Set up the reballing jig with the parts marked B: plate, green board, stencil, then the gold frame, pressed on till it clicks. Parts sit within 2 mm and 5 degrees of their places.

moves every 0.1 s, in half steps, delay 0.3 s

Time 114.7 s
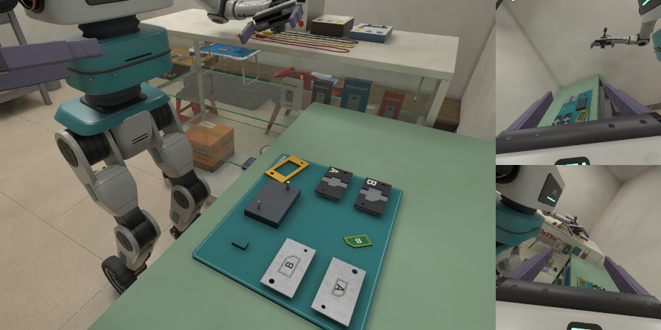C536 R437541370562509578573458446128e348570363 L515551459476507403409534525128e475556574

hold
B505500500
B517500500
B532500500
B545500500
B552500500
B551500500
B545500500
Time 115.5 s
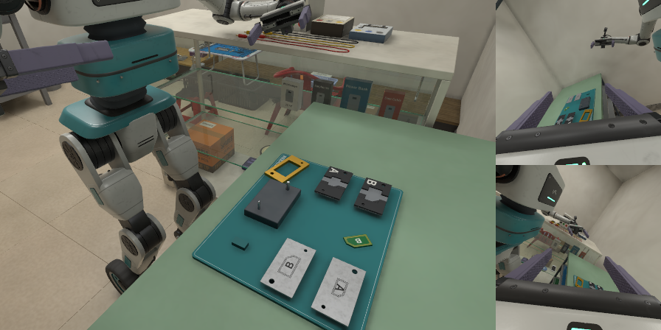C536 R445541364562509578573458446128e354570359 L522551454476507403409535525128e481556570

B533500500
B518500500
hold
hold
hold
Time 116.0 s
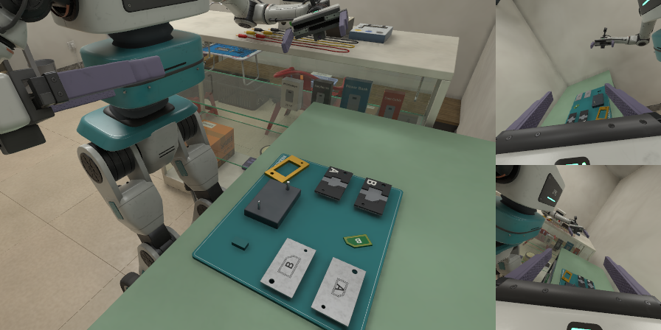C536 R465541349562508578574458446128e374570344 L542551439476507403409534525128e501556554

hold
hold
hold
R513506502497506501492
R531516504494512501500
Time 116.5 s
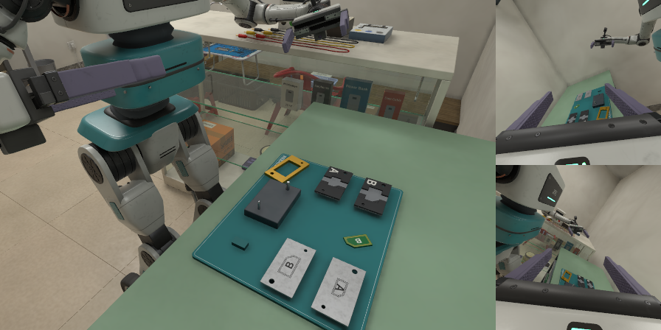C536 R464541349562509578573458446128e375570343 L542551439476507403409534525128e502556554

R554528510491520503500
R576538513487530505500
R592548514483538510500
R601554516484542513500
R602556514484544516500
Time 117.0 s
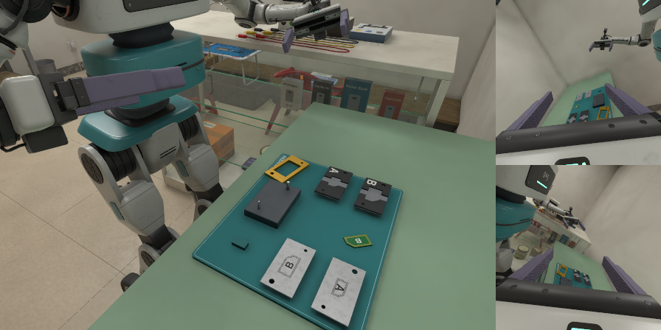C536 R476547351573515567566456439120e375573346 L542551439476507403409534525128e502556554

R600556513486544520500e515496486
R596552512489542519500e532490471
R590548513492542519500
R589550512497542522500
R593552513500544524500
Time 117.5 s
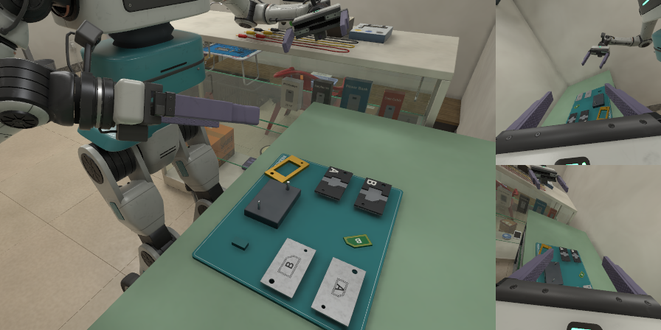C536 R504562355588536532546456423120e378572344 L542551439476507403409534525128e502556554

R595554514502548526500
R594552516505548525500
R585548514509544523500
R575542518513540521500e614482515
R574544519515538517500e603434459
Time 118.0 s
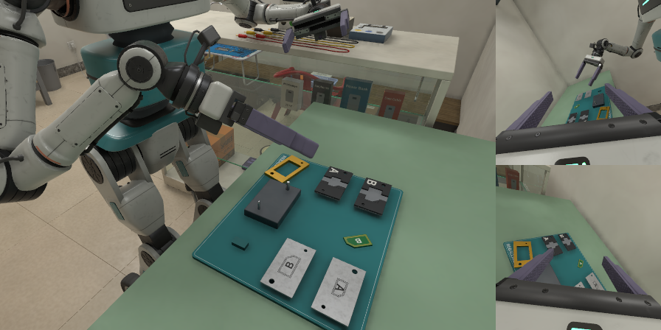C536 R529576359583555495519464409120e413583350 L542551439476507403409534525128e502556554

R579550515518544517500e609418461
R585554514522548517500e617428503
R589552519527550514500e614444542
R586552523526548511500e602452560
R577552521525544505500e585448556
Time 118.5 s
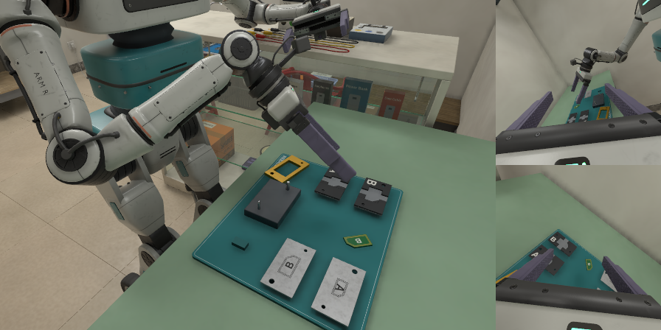C536 R552589364566571475485480403120e445569349 L542551439476507403409534525128e502556554

R564548517522536503500e566448545
R544542511514524500500e542462531
R524532507508514498500e522478517
R509520501506508499500e509488504
R501510498e502492497
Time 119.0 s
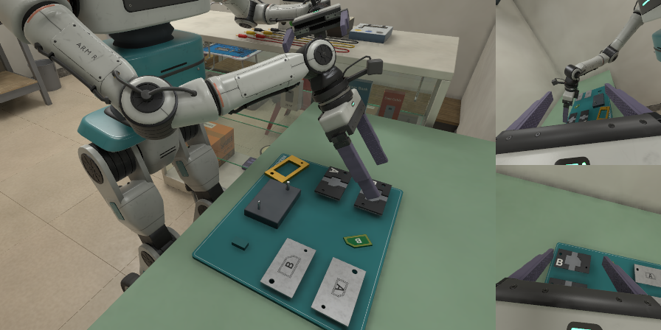C536 R571603369552580469451498413120e466556363 L542551439476507403409534525128e502556554

hold
hold
hold
hold
R500508500
